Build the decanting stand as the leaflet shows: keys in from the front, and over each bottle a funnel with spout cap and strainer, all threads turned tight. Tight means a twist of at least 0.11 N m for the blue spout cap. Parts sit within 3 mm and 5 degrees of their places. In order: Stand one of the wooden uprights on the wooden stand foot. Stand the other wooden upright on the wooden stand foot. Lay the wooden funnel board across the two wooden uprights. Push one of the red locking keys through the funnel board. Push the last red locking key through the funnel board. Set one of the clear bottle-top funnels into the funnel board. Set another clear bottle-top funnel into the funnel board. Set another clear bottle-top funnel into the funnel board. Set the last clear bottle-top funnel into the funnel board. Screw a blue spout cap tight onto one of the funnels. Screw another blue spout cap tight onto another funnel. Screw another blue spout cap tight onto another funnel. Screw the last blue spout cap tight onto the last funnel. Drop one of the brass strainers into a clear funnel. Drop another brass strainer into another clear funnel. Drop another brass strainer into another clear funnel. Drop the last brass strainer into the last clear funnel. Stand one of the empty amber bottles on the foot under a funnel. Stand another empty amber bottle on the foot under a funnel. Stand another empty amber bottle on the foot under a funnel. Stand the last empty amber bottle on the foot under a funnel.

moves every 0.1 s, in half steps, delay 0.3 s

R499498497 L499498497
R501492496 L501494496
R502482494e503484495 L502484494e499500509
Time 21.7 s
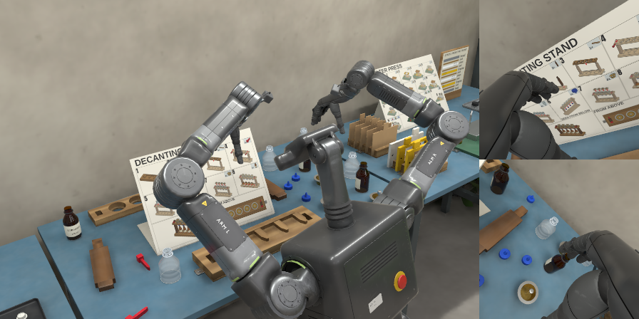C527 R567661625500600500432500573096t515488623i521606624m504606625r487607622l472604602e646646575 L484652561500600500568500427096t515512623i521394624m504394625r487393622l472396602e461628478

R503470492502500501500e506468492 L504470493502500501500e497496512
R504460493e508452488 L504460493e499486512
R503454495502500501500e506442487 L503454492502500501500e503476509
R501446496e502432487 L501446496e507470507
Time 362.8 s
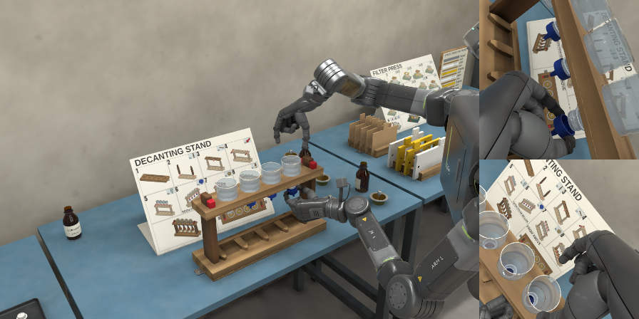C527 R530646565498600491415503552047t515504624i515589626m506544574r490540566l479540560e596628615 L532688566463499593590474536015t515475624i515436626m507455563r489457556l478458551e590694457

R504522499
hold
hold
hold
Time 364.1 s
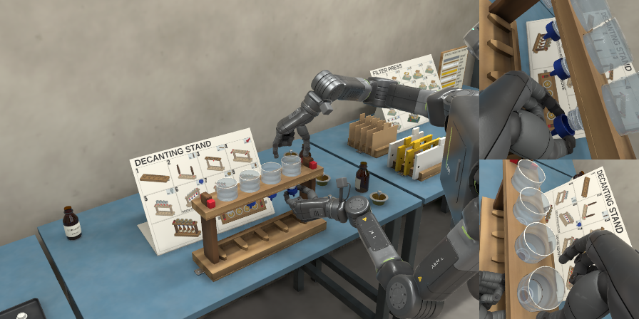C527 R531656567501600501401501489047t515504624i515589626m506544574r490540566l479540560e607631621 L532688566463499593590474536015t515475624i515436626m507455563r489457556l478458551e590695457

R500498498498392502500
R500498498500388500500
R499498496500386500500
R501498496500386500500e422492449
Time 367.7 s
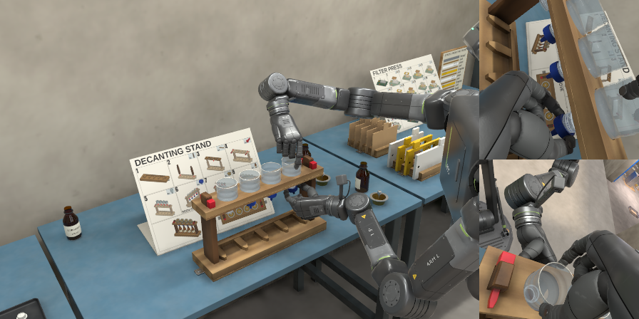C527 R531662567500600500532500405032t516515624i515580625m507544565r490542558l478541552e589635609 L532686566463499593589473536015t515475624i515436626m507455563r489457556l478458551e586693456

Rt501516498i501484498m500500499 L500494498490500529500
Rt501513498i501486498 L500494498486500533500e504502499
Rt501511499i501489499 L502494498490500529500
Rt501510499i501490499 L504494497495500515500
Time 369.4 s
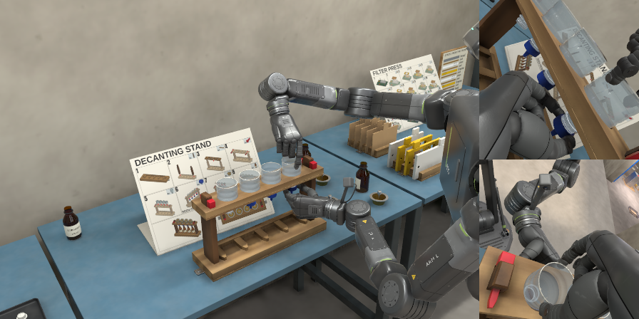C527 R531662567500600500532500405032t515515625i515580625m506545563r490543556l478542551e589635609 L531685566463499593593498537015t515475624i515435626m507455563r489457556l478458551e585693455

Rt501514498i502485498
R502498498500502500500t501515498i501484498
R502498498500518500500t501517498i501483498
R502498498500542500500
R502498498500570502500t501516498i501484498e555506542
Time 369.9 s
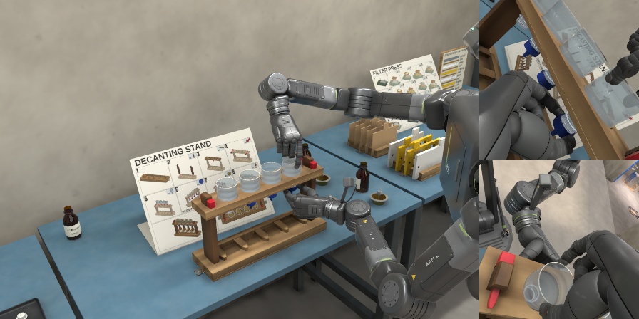C527 R531661567500600500532500405032t515515624i515580625m506545563r490543556l478542551e589635609 L531685566463499593593498537015t515475624i515435626m507455563r489457556l478458551e585693455

R500498498500592502500t501515498i501485498
R502498498500602500500t501513498i501487498 L501496496
R502498498500604500500t501512499i501488499
R500498498500606500500t501511499i501489499
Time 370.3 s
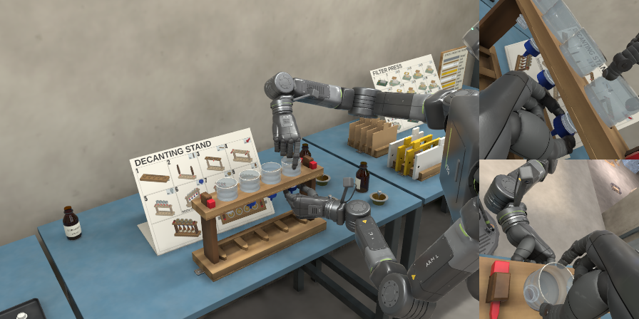C527 R531662567500600500505500400032t515515625i515579625m506545563r490543556l478542551e595636613 L531685566463499593593498537015t515475624i515435626m507455563r489457556l478458551e585693455

R500498498498604500500e548482525
R502498498498604500500t501512498i501488499 Lt503479494
R502498498500606500500t501514498i501487499 L502496498
R502500498500606500500i501486499
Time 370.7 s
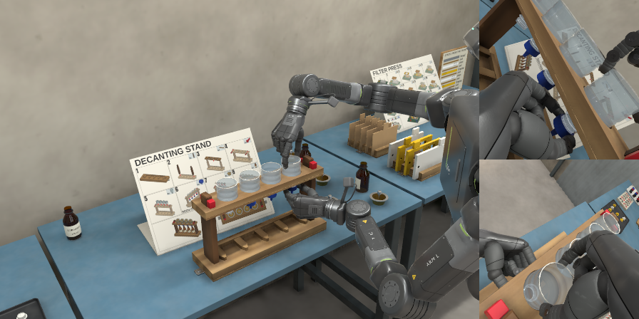C527 R531661567500600501437500422033t515515625i515580625m506545563r490543556l478542551e609635621 L532684565463499593593498537015t515475624i515435626m507455563r489457556l478458551e585693454

R500498498500608500500t501515498i501484498
R500498498500606500500i502484498
R500498498500608500500
R500500498500606498500i502485498e421492453
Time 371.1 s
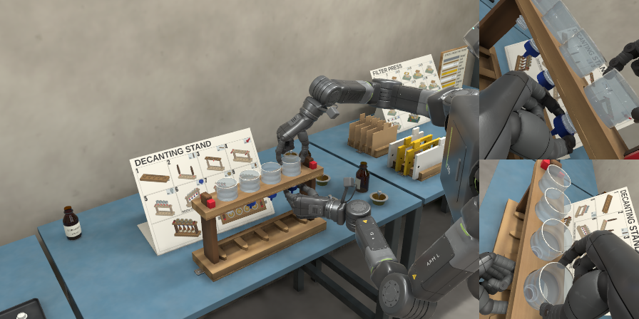C527 R531661567500600500401500485032t515515624i515580626m506545563r490543556l478542551e611633623 L532684565463499593593498537015t515475624i515435626m507455563r489457556l478458551e585692454

R500500498500606498500e423460452 Le492498502
R502498498502604498500e430420455
R502498498502602498500e439384453
R502496500502602498500e448376445 Le498498502
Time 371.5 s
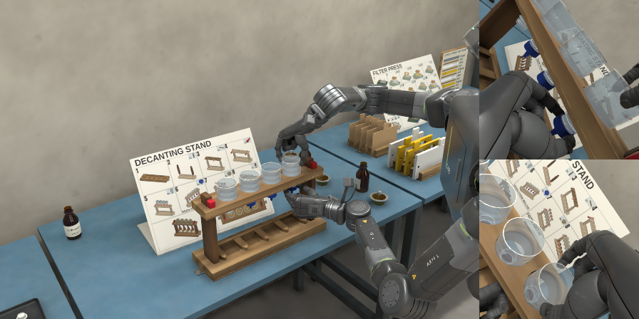C527 R531662567499600499417500556032t515515624i515580626m506545563r490543556l478542551e597634615 L531684565463499593593498537015t515475624i515435626m507455563r489457556l478458551e585693454

R504496501500606500500t502514498i500486498e457392439 L502496500
R504498499500608500500e462416436
R504498497500604500500e469434439 L502496498
R504498497500572500500e481460459
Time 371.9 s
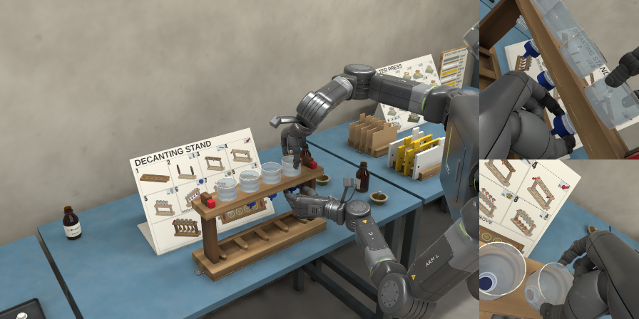C527 R531662567500600499475501597032t514515624i516580626m506545563r490543556l478542551e584613605 L531684565463499593593498537015t515475624i515435626m507455563r489457556l478458551e585692454

R504496497500532500500t502513498i502488498
Ri502488499
Rt501513498
Rt501515498i501486499
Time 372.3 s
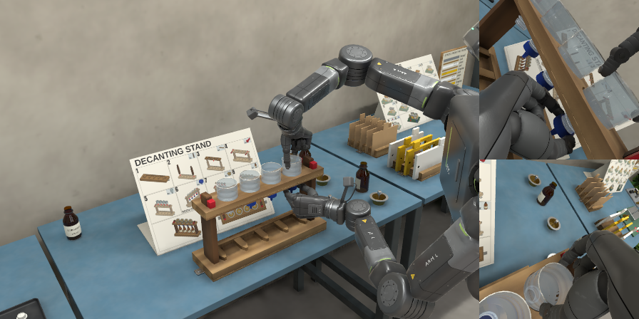C527 R531661567499600500542500591032t515515624i514579625m506545563r490543556l478542551e578599593 L531684565463499593593498537015t515475624i515435626m507455563r489457556l478458551e584692455

Rt501517497i501483497
R501500496i501482497
Ri501483497
Rt500516498i501485498
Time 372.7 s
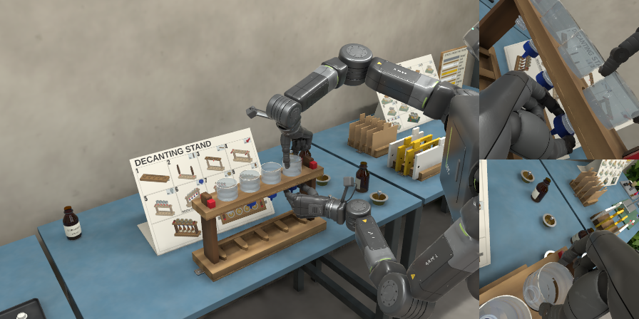C527 R531661567500600500544500590032t516515624i515580626m506545563r490543556l478542551e578599593 L532684565463499593593498537015t515475624i515435626m507455563r489457556l478458551e584692455

Rt500515498i501487499
Rt500514498
Rt501513499i502488499
Rt500508499i501492499
Rt500501500i500498500
Rt500499500i499500500
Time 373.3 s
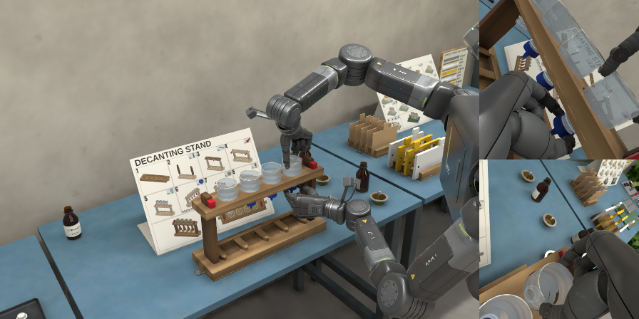C527 R531662567500600500544500590032t515515624i514580626m506545563r490543556l478542551e578599593 L531684565463499593593498537015t515475624i515435626m507455563r489457556l478458551e584692455

Rt500499500i500501500
Rt500499500i500502500
Rt500499500i500502500
Rt500493500i500507500m500499503r500499502l500499502
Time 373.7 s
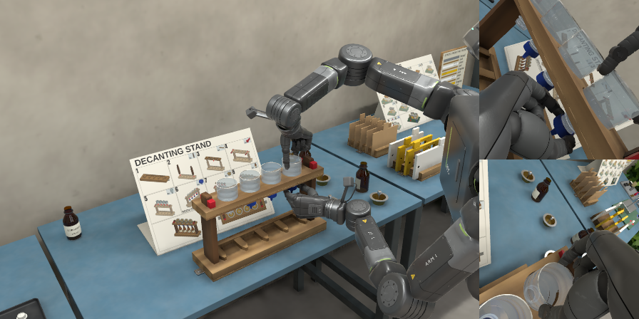C527 R531662567500600500544500590035t516512624i514581626m506545563r490543556l478542551e578599593 L531684565463499593593498537015t515475624i515435626m507455563r489457556l478458551e584692455

Ri500505500m500499506r500497504
Rr500498506l501498505
Rt499499500m500500506r500499503l500499504
R501490496m500500506r500500502l500500503e501488496
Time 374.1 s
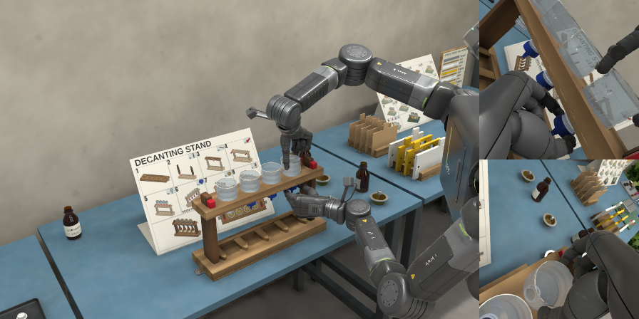C527 R531662567500600500544500590042t515508625i515586626m506544564r490542557l478541552e578599593 L531684565463499593593498537015t516475624i515435626m507455563r489457556l478458551e584692455

R501472496t500501500r500500502l500500502e504470491
R502464498500484500500e513452491
R502474498500446500500m500500501r500500502l500500502e526454509
R504490497500410500500r500500502e539468531
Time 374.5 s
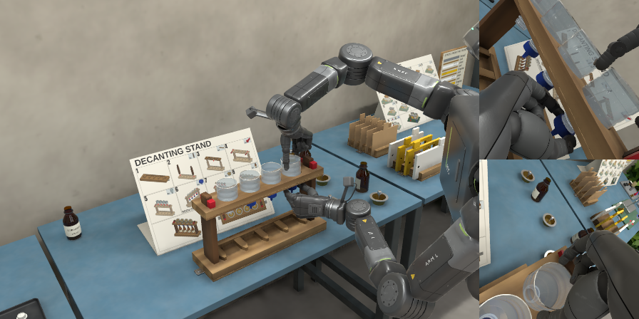C527 R531661567500600500544500590045t515506624i515587626m506544572r490540562l478540557e578598593 L531684565463499593593498537015t516475624i515435626m507455563r489457556l478458551e584692455

R504496499500394500500r500500502l501500501e546484548
R502498500500392502500r500500502
R502498498500390502500
R502498498502390500500l500499501e571508569
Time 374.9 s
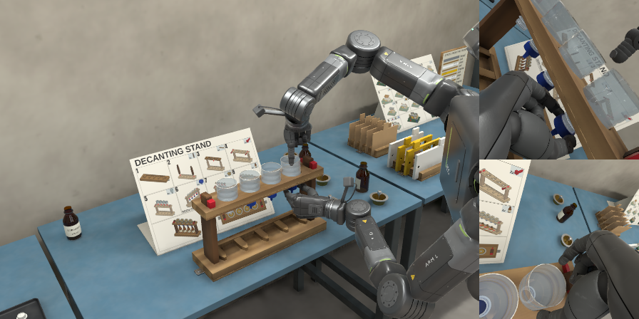C527 R531657567500600499502501600045t515506624i515587626m506544574r490540565l478540559e583590594 L532684565463499593593498537015t516475624i515435626m507455563r489457556l478458551e584692455

R502496498502392500500
R501498496500392500500e583526569
R502498498500392500500
R502498498500394500500
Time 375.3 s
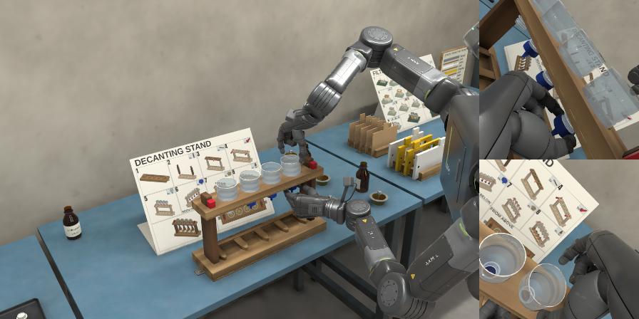C527 R531657567500600500431500572045t515506624i515587626m506544574r490540566l479539559e595590607 L531684565463499593593498537015t516475624i515435626m507455563r489457556l478458551e584692455

R502496498498402502500e561534539
R500498500498410502500
R500498500500416500500
R500498498500418500500
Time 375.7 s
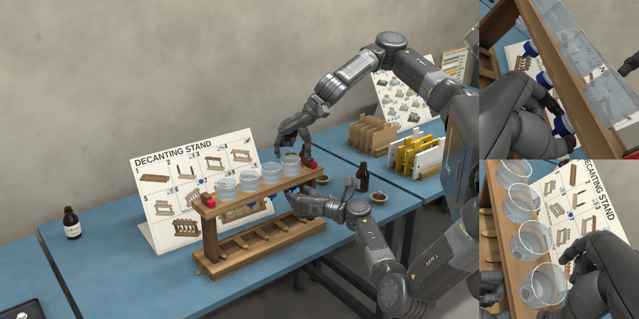C527 R532657567500600500400500505045t515506624i515587626m506544574r490540566l478539560e610597620 L532684565463499593593498537015t516475624i515435626m507455563r489457556l478458551e584692454

R498498498500418500500e493542507
R500498498500412500500e476558503
R502500498500406500500
R502500498500400500500
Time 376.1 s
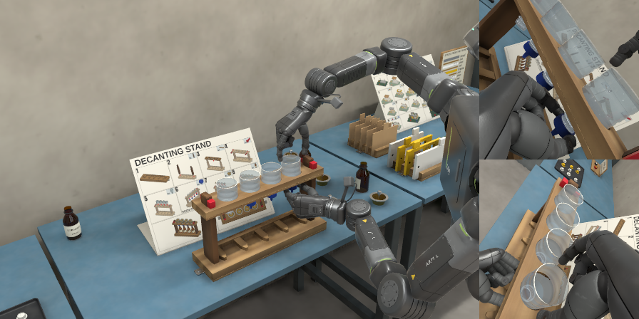C527 R531657567500600500415500448045t515506624i515587626m506544574r490540566l478539560e616602623 L532684565463499593593498537015t516475624i515435626m507455563r489457556l478458551e584692454

R500498498500394502500
R501498496500390502500e420512457
R501498496500390500500
R501498496502390500500e414498440
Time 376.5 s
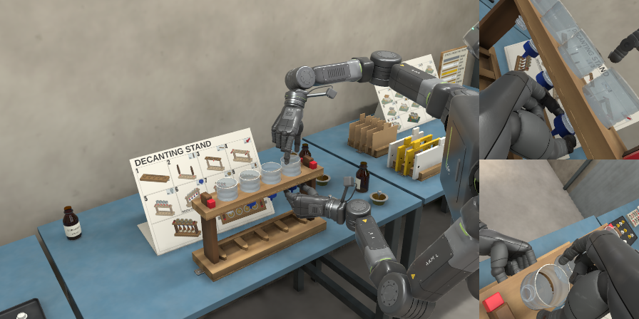C527 R531657567500600500465500406045t515506624i515587626m506544574r490540566l478539560e609612622 L532684565463499593593498537015t516475624i515435626m507455563r489457556l478458551e584692454

R502498498502392500500
R500512498502426500500
R498530498502466500500
R498530500 Lt501479494
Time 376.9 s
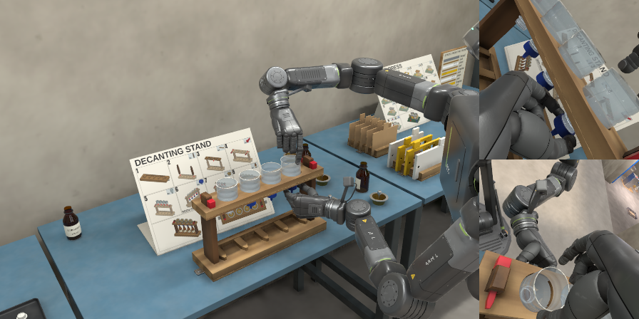C527 R531657567500600499541499409045t515506624i515587626m506544574r490540566l478539560e592614612 L531684565463499593593498537015t516475624i515435626m507455563r489457556l478458551e584692454

L502498500
hold
hold
hold
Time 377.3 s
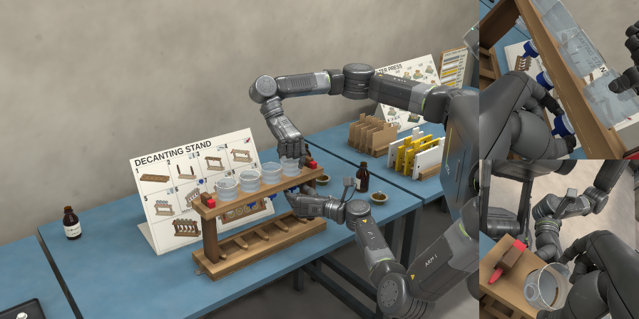C527 R531662567500600499561499421045t515506624i515587626m506544574r490540566l478539560e585616606 L531684565463499593593498537015t516475624i515435626m507455563r489457556l478458551e584692455

hold
hold
Rt500504500i501497500
Ri501496500
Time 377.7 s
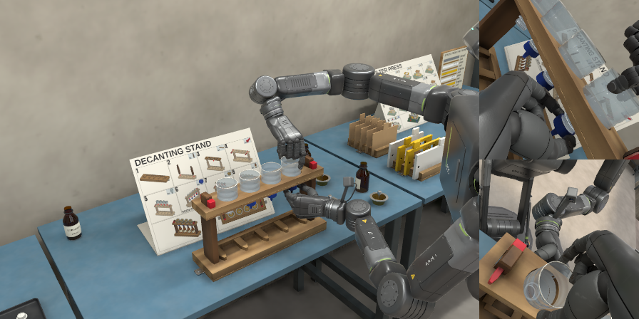C527 R530662567500600500561500421045t515506624i515587626m506544574r490540566l478539560e585616606 L531684565463499593593498537015t516475624i515435626m507455563r489457556l478458551e584692454

Rt500504500i500496500
Rt500504500i500495500
Rt500504500i500495500
Ri500495500
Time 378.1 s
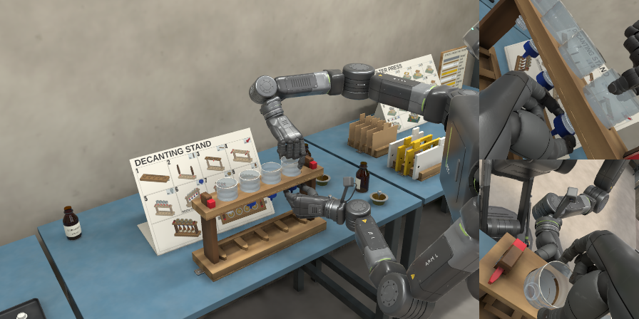C527 R531662567500600500561500421040t515509624i515584626m506544574r490540566l478539560e585616606 L531684565463499593593498537015t516475624i515435626m507455563r489457556l478458551e584692454

Rt500501500i500498500
Rt501509499i501490499m500500498r500500498l500500498
Rt501517498i502483498m500500497r500500497l501500497
Rt501520497i502480497m500500497
R502498498500508500500t501521497i502478496m500500497r500500497l501501497
R502498498500526500500t501522497m500500497r500500497e518492517
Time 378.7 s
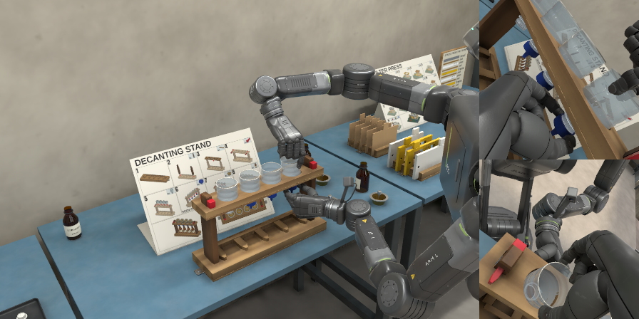C527 R531662567500600500561500421035t515512624i515580626m506544574r490540566l478539559e585616606 L531684565463499593593498537015t516475624i515435626m507455563r489457556l478458551e584692455

R502496500500552500500m500500497l500500498
R502496500500578500500m500500497r500500497l500500498
R502498498500596500500
R502498498500604500500m500500497r500501497l500501498e579494555
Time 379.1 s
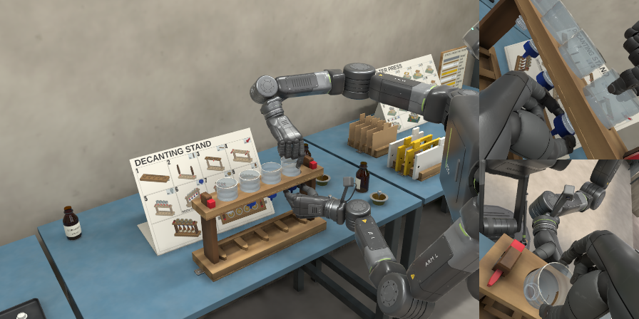C527 R530662567500600500555500416032t515514624i516578625m506544570r490540562l479540556e586615607 L531684565463499593593498537015t516475624i515435626m507455563r489457556l478458551e584692455

R501496496500606502500
R499496496500606502500m500500497r500501498l500501498
R499498496498600500500e563480528
R500496498498592500500 L502496498
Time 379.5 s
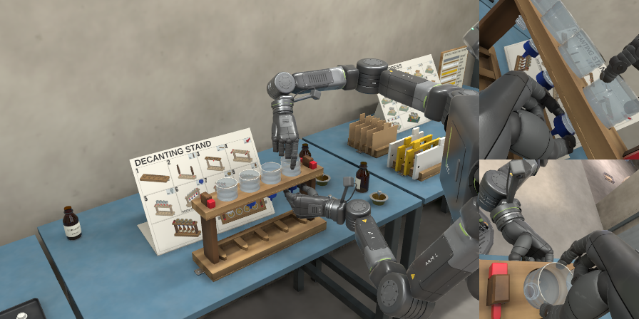C527 R530662567501600500495500400031t515515624i516578625m506544566r490540559l479540553e599615617 L531684565463499593593498537015t516475624i515435626m507455563r489457556l478458551e584692454

R500496498498588502500t503520496m500501499r499501499l500501499 Le492498502
R500496498498584502500
R499498496498584500500
R500498498500584500500i501480496r500502499
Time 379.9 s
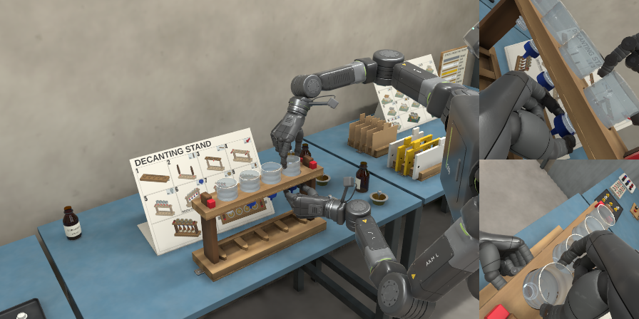C527 R530662567501600500431501427031t515515624i516578626m506544563r490541557l478541552e612611624 L531684565463499593593498537015t515475624i515435626m507455563r489457556l478458551e584692454

R500496498500588500500
R498496498500594502500 L502498498
R498496498502602502500
R498496500502606500500e425476454
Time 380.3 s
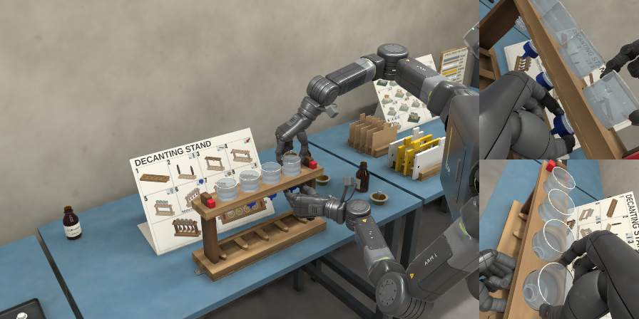C527 R531662567501600500403501477032t515514624i516577626m506545563r490542556l478542551e614607624 L531684565463499593593498537014t515474624i515435626m507455563r489457556l478458551e583692454

R498496500502606500500
R498496500502606502500e420480439
R500496500502608502500 L502498498
R502496500504604499500e433472430
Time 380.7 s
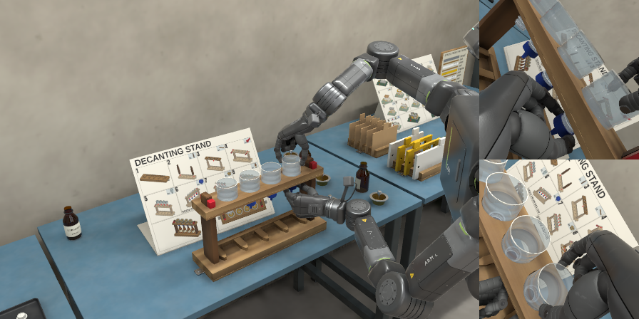C527 R531662567501600499411501545032t515514624i515577625m506545563r490543556l478542551e603603617 L531684565463499593593498537014t515474624i515435626m507455563r489457556l478458551e583692454

R502498500504582497500e453464440 L501498496
R502496500504560497500e470462451
R504496499502548498500e478474462
R504496499502542500500
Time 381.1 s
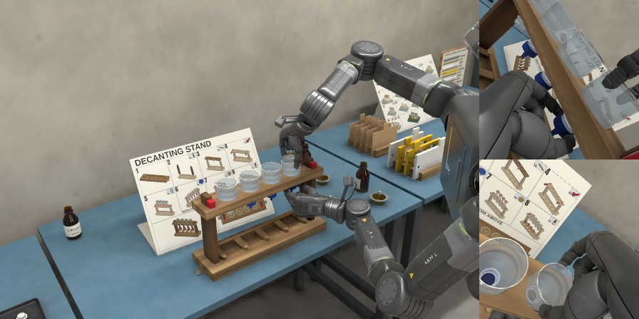C527 R530662567499600498463501593032t516514624i515577625m506545563r490543556l478542551e588599605 L531684566463499593593498537015t516475624i515435626m507455563r489457556l478458551e583692455

R502498500502526500500 Lt501480495i504522492
hold
hold
hold
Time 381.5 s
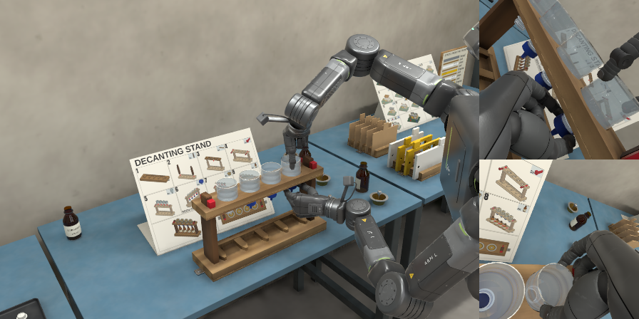C527 R530662567500600499500501600032t514514624i515577625m506545563r490543556l478542551e583594597 L532683566464499593593498536014t516474624i515435626m507455563r489457556l478458551e583692455

R504496497502512500500e495486485
R504496497502524500500t505521497i501481496e493476477
R502496498502520500500
hold
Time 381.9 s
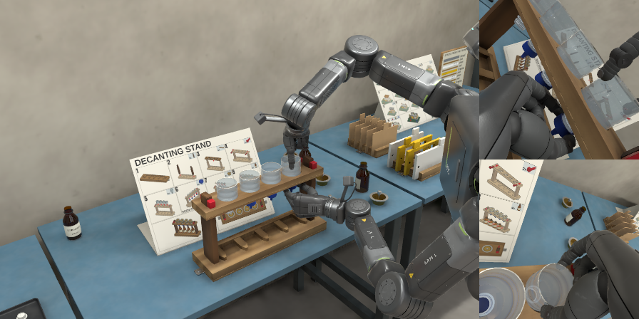C527 R530662568500600499503501600032t513514624i515577625m506545563r490543556l478542551e582594596 L531683566464499593593498536014t516474624i516435626m507455563r489457556l478458551e583692455

hold
hold
Rt504516498i501486497
Rt501505500i500495500
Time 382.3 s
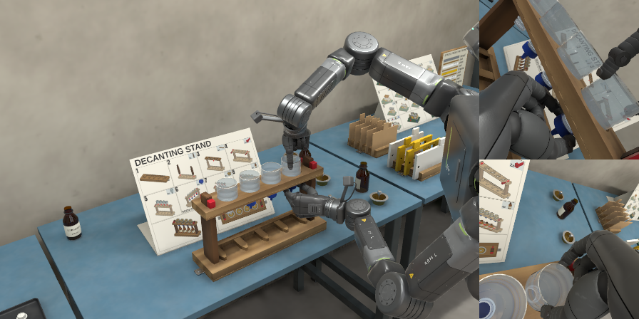C527 R530662567500600499514501599032t513514624i515577625m506545563r490543556l478542551e581591593 L531683565464499593593498536014t515474624i516435626m507455563r489457556l478458551e583692454

Rt500499500i500501500
Rt500499500i500501500
Rt501499500i500502500
Rt501499500i500502500
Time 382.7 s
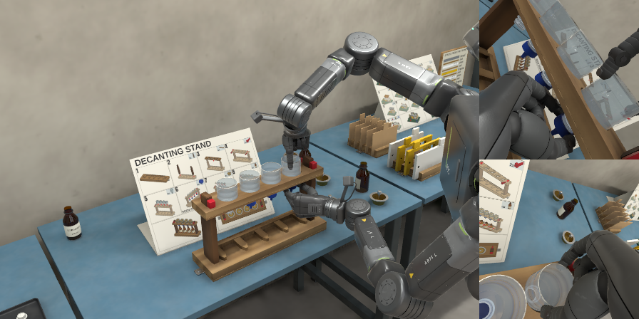C527 R530662568500600499514501599033t513513624i515577625m506545563r490543556l478542551e581591593 L531683566464499593593498536014t515474624i516435626m507455563r489457556l478458551e583692454

Rt501496500i500506500m500500502r500499501l500499501
Rt502493500i500509500m500499506r500499502
Rt502495500i500506500m500498507r500498506l501498505
Rt501499500m500499507r500499504l501499503
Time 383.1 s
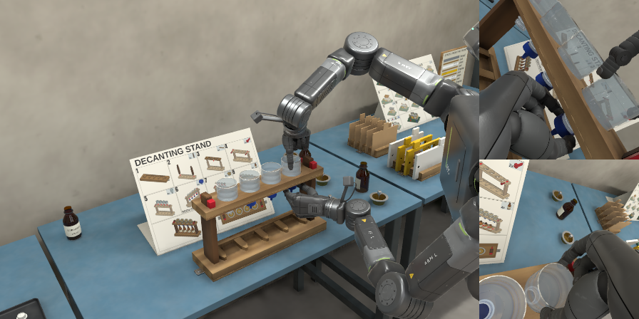C527 R530662568500600500514500599037t513510624i515581626m506545563r490543556l478542551e581591593 L531684565463499593593498537015t515475625i516435626m507455563r489457556l478458551e583692454

R502496498m500500505r500498506l501499506
R502484498i500499500m500500504r500499505
R502470498l500499504
R501458496r500500502
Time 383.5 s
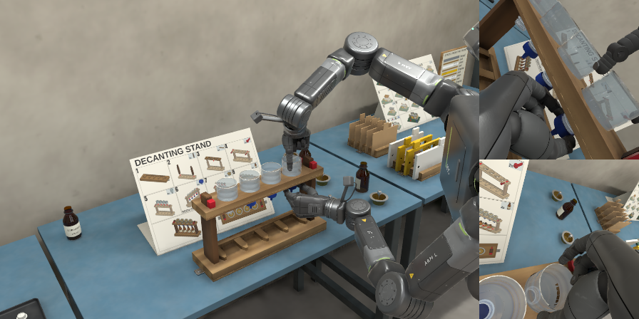C527 R530662568500600500515500599045t515505624i515588626m506543570r490541560l478540555e581591593 L531684565463499593593498537015t515475625i516436626m507455563r489457556l478458551e583692454

R501454496r500500501e513468493
R504468497e511472494
Re505486495 Lt503479494
R502498498
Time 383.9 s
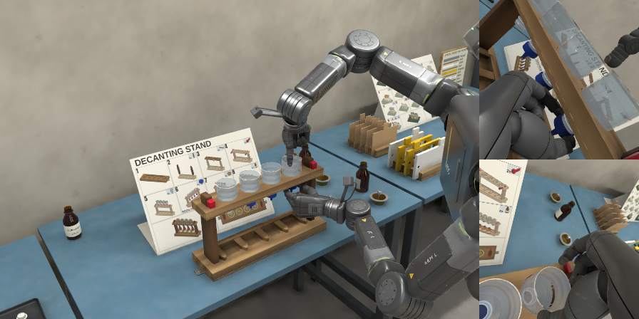C527 R530657568500600500514500599044t515506624i515587626m506543574r490540565l478539559e582589593 L531683565463499593593498537015t515475625i516436626m507455563r489457556l478458551e583692454

hold
hold
hold
hold
